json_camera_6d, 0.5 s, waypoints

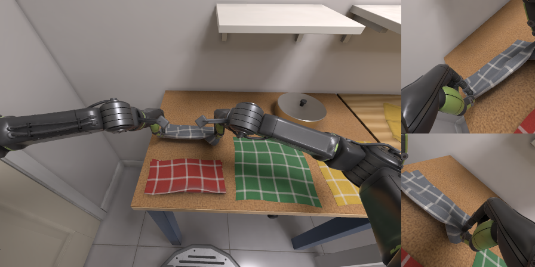R 59 -3 604, -10 59 80, -13 -81 58, 0, tips 15 34 124, 17 47 124, 7 45 63, -10 43 56, -22 42 51. L -140 -4 604, 10 59 80, -20 80 -57, 0, tips 15 -40 123, 17 -54 124, 7 -45 63, -10 -43 56, -22 -42 51. Base. Head 2 48. Camera 1305, 0 -67 -74
{"right": {"position": [0.059, -0.003, 0.604], "rotation": [-0.987, 0.046, -0.156, -0.130, -0.805, 0.579], "gripper": 0.000, "thumb": [0.015, 0.034, 0.124], "index": [0.017, 0.047, 0.124], "middle": [0.007, 0.045, 0.063], "ring": [-0.010, 0.043, 0.056], "little": [-0.022, 0.042, 0.051]}, "left": {"position": [-0.140, -0.004, 0.604], "rotation": [0.974, 0.101, -0.200, -0.200, 0.797, -0.569], "gripper": 0.000, "thumb": [0.015, -0.040, 0.123], "index": [0.017, -0.054, 0.124], "middle": [0.007, -0.045, 0.063], "ring": [-0.010, -0.043, 0.056], "little": [-0.022, -0.042, 0.051]}, "base": [0.000, 0.000, 0.000], "head": [0.034, 0.838]}

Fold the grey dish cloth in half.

{"right": {"position": [0.059, 0.026, 0.600], "rotation": [-0.986, 0.048, -0.159, -0.129, -0.825, 0.550], "gripper": 0.000, "thumb": [0.016, 0.043, 0.121], "index": [0.019, 0.040, 0.121], "middle": [0.007, 0.044, 0.063], "ring": [-0.010, 0.043, 0.056], "little": [-0.022, 0.042, 0.051]}, "left": {"position": [-0.141, 0.027, 0.600], "rotation": [0.974, 0.099, -0.206, -0.198, 0.818, -0.540], "gripper": 0.000, "thumb": [0.016, -0.045, 0.121], "index": [0.017, -0.048, 0.122], "middle": [0.007, -0.045, 0.063], "ring": [-0.010, -0.043, 0.056], "little": [-0.021, -0.041, 0.051]}, "base": [-0.001, 0.000, 0.000], "head": [0.033, 0.836]}
